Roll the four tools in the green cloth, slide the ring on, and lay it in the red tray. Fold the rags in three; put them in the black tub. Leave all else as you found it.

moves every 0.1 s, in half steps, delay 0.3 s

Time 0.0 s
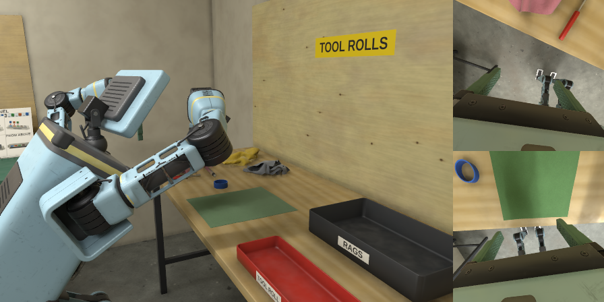C514 R477589553500600501554501416110e487556479 L397583638501600500555500416110e322547631

hold
R500494500e502502502 L500496500
R498482500e507508508 L498484500e497480493
R498468500e506504511 L498468500e496460489
R500458498500500498500e501494513 L498456498e497448487
R500448498e498484512 L500448498e499444487
R500450500e496478511 L500450500e500448490
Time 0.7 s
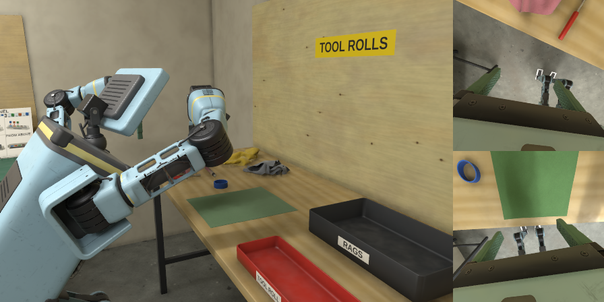C514 R477585553500600501554501416110e488557480 L396580639501600500555500416110e321542630

R500456502e494474507 L500456502e498452491
R500462502e495474505 L500462500500500498500e497456493
R500462500e495472503 L500462500e497456493
R500460500e495472503 L500462500500500500500e501456494
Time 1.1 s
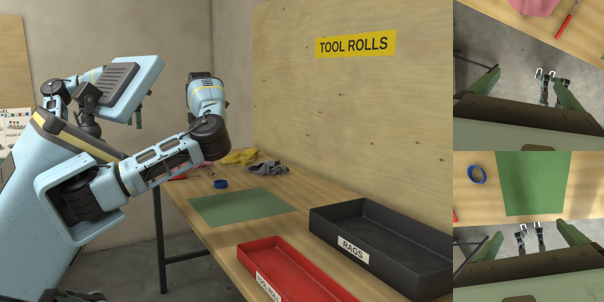C514 R477575553500600501554501416110e487552482 L396569638501600500555500416110e321531628

R500460500e495472505 L502460500e503456495
R502460500e495472505 L502458500e503456495
R502462500e495470503 L500460500e501458496
R500462500e496466501 L500462500e501458496
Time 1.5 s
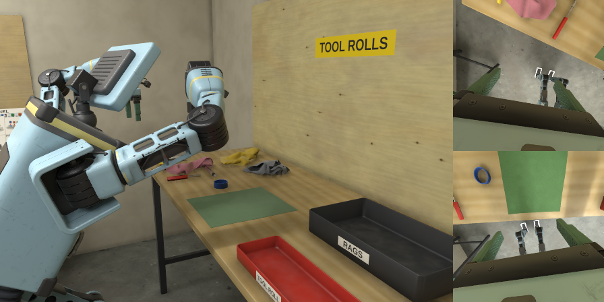C514 R477566552500600501554501416110e486546484 L396560638501600500555500416110e321521626

R500466500e496464499 L502466500e503458496
R502478500500500502500e498472498 L502478500e502464498
R502494502 L502492502500500502500
hold
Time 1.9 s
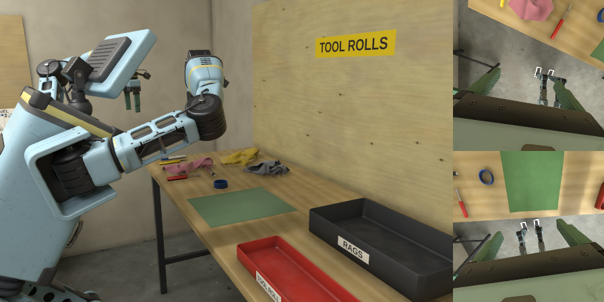C514 R477557552501600501554501416110e485538484 L396552638501600500555500416110e322512625

R500502500
hold
hold
hold
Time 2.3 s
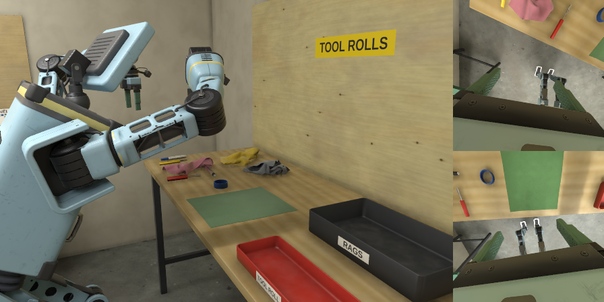C514 R477557553499600501554501416110e485537484 L397551639500600500555500416110e322510625

L500500500 B504504495
B510512488
B517520480
B523526474
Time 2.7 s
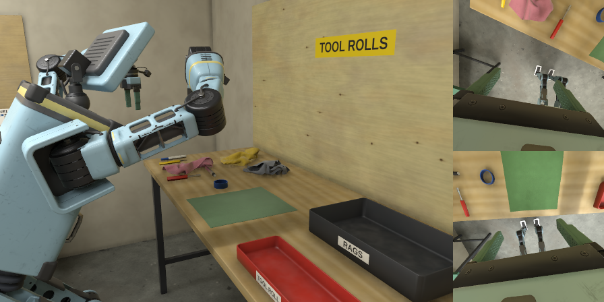C514 R477557552500600501554501416110e485537484 L397551639501600500555500416110e323509626

B527529469
B528530468
B526529470
B522525474
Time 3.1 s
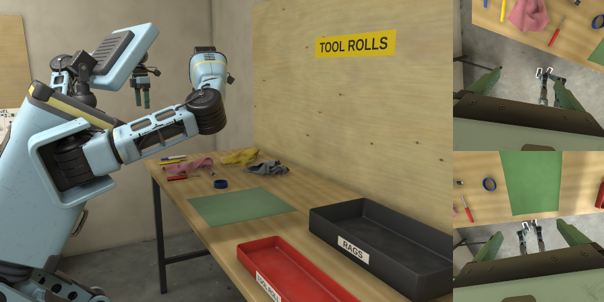C514 R484557558500600501546501411110e486537488 L412551651501600500547500412110e334510642

B517518480
B510511488
hold
hold
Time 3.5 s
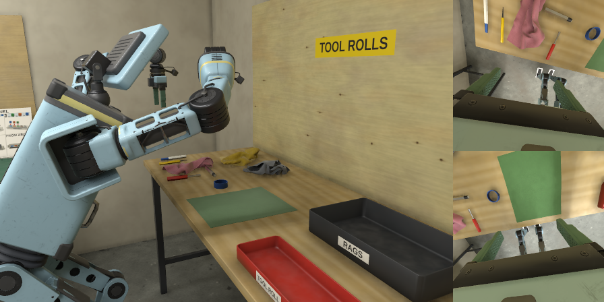C514 R490557563500600501540501408110e487537493 L424551660500600500541500409110e348509658

hold
hold
hold
hold
